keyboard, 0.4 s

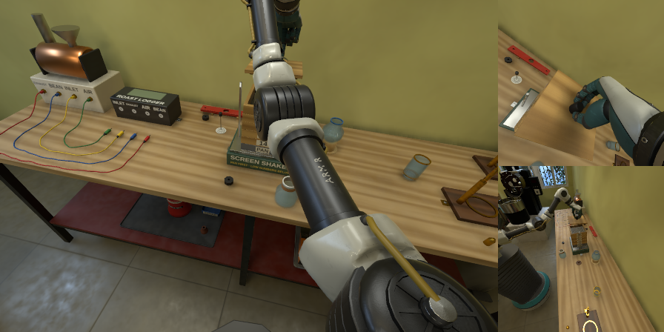R 98 221 699, 4 100 -6, 23 5 97, 15, tips 15 30 125, 25 62 126, 6 59 126, -10 43 56, -22 42 51. Base. Head -42 40. Camera 602, 4 69 72, 100 -6 0

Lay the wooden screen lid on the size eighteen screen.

> d2 f2 w2 x15 B 0 4 0.4
